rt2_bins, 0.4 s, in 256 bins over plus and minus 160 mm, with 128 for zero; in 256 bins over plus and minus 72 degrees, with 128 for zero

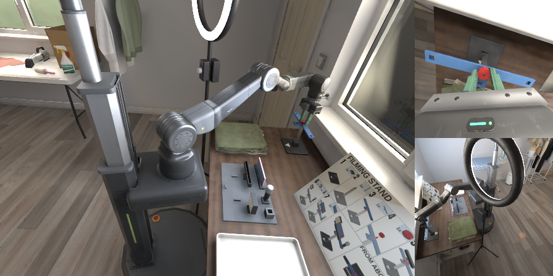R 795 232 189, 0 0 -100, 13 -99 0, 29. Base. Camera 33 -608 743, 19 79 -59, 98 -19 6

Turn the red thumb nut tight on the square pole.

0 128 128 128 128 128 88 254 128 128 128
